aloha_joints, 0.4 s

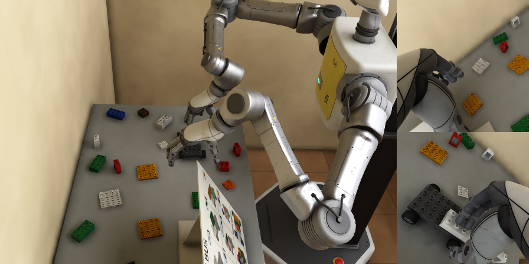R joints 85 35 -81 108 -123 78 -93, 529 26 72, -11 -2 -99, 98 14 -11, 35, tips 14 24 134, 25 75 135, 7 75 134, -11 44 71. L joints 33 68 -10 135 61 -97 53, 554 351 240, 0 0 -100, -100 0 0, 104, tips 9 10 133, 25 -112 135, 6 -113 135, -11 -113 131. Torso joints 616. Base. Camera 577 1193 1076, -2 -75 -66, -100 -2 6
[0.573, 1.193, -0.183, 2.351, 1.066, -1.686, 0.932, 1.00, 0.009, 0.010, 0.133, 0.025, -0.112, 0.135, 0.006, -0.113, 0.135, -0.011, -0.113, 0.131, 1.485, 0.610, -1.414, 1.879, -2.150, 1.363, -1.628, 0.34, 0.014, 0.024, 0.134, 0.025, 0.075, 0.135, 0.007, 0.075, 0.134, -0.011, 0.044, 0.071, 0.616, 0.000, 0.000, 0.000]

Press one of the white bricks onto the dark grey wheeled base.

[0.578, 1.191, -0.188, 2.344, 1.065, -1.686, 0.929, 1.00, 0.009, 0.010, 0.133, 0.025, -0.112, 0.135, 0.006, -0.113, 0.135, -0.011, -0.113, 0.131, 1.474, 0.606, -1.423, 1.870, -2.154, 1.354, -1.631, 0.38, 0.014, 0.023, 0.135, 0.026, 0.080, 0.136, 0.007, 0.080, 0.137, -0.011, 0.044, 0.070, 0.615, 0.000, 0.000, 0.000]
